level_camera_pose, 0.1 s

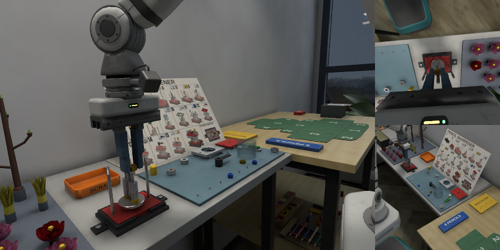R -108 139 383, 0 100 0, -71 0 -70, 16. Camera 245, -1 19 98, 100 5 0
R473535346500600500429500430016

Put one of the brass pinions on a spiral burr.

R473535346500600500429500430000
